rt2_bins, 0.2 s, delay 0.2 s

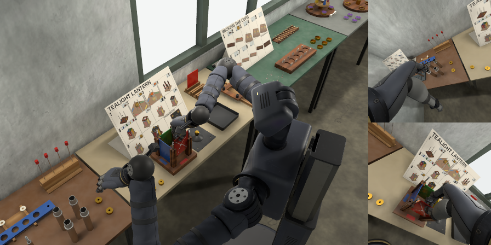R 452 -81 186, 0 0 -100, 95 -30 0, 0, tips 15 39 124, 24 51 125, 7 52 125, -10 42 56, -22 42 51. L 443 343 347, 0 0 -100, -100 0 0, 96, tips 15 12 123, 21 -106 124, 4 -106 125, -13 -107 122, -28 -104 102. Base. Camera -26 826 1287, 32 -64 -70, -90 -45 0

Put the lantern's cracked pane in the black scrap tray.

0 128 129 151 128 128 128 255 128 128 128 128 128 128 128 128 128 128 128 128 128 128 128 128 128 128 128 128 128 0 128 128 128 128 128 128 128 128 128 128 128 128 128 128 128 128 128 128
